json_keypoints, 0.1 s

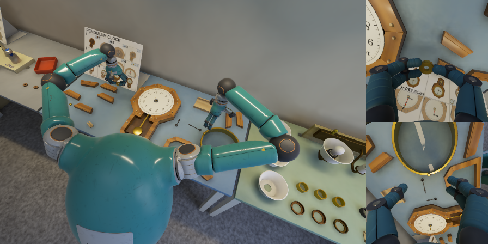R 352 -348 198, 0 1 -100, -85 53 0, 80, tips 0 -49 145, 12 48 146, -12 48 146. L 591 241 120, 0 1 -100, -13 99 1, 19, tips 0 18 129, 12 -17 130, -12 -17 131. Base. Camera -174 -200 907, 57 1 -82, 11 -99 7
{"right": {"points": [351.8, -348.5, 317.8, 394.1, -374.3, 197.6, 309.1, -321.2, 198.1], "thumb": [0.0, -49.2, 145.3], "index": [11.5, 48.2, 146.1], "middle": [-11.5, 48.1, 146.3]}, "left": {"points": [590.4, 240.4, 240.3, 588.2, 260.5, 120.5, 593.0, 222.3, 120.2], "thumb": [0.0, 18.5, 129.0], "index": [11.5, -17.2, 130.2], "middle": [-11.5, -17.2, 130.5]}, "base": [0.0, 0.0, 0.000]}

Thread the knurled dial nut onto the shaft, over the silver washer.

{"right": {"points": [351.7, -348.6, 317.9, 394.0, -374.3, 197.7, 309.1, -321.2, 198.1], "thumb": [0.0, -49.6, 145.3], "index": [11.5, 48.6, 146.1], "middle": [-11.5, 48.2, 146.4]}, "left": {"points": [590.5, 240.3, 240.0, 589.2, 253.2, 120.1, 592.3, 229.3, 120.0], "thumb": [0.0, 14.4, 126.5], "index": [11.5, -12.3, 127.5], "middle": [-11.5, -12.9, 128.8]}, "base": [0.0, -1.1, -0.004]}
